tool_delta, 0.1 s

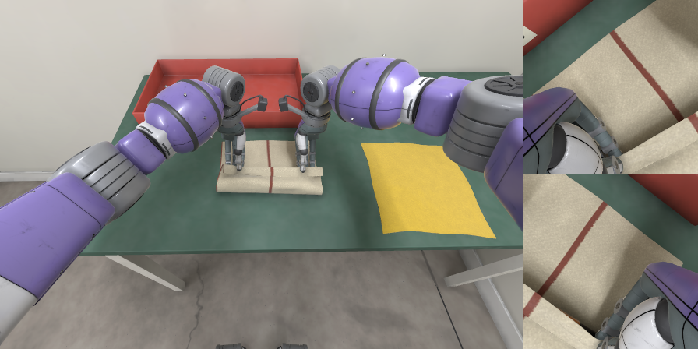R 111 502 376, 0 75 -66, 0 66 75, 0, tips 15 40 124, 22 50 126, 3 47 126, -13 47 122. L -64 502 376, 0 75 -66, 0 -66 -75, 0, tips 17 -47 121, 21 -58 126, 4 -51 124, -13 -49 121. Base. Head 0 55. Camera 548, 0 82 57, 100 0 0

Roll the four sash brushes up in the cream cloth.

R500505500498500500501t506538478i496475487m502488492r500500500 L500496500502500500500t503472483i498524488m501508496r500500500 B500500500 E501500
